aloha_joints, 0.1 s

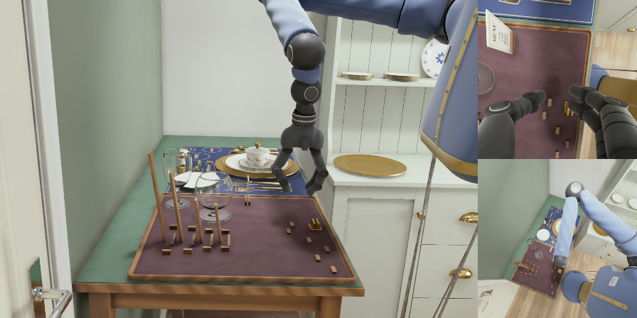R joints 102 17 -116 132 -71 -5 11, 487 -37 104, 1 -10 -100, -98 -19 1, 40, tips 0 -32 177, 15 30 178, -15 31 178. Torso joints 893. Base. Camera 474 1110 510, 15 -95 -28, -99 -16 3
[1.778, 0.288, -2.033, 2.305, -1.235, -0.087, 0.190, 0.26, 0.000, -0.032, 0.177, 0.015, 0.030, 0.178, -0.015, 0.031, 0.178, 0.893, 0.000, 0.000, 0.000]

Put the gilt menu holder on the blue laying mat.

[1.738, 0.189, -2.025, 2.314, -1.242, -0.117, 0.302, 0.26, 0.000, -0.032, 0.177, 0.015, 0.031, 0.178, -0.015, 0.030, 0.178, 0.892, 0.000, 0.000, 0.000]
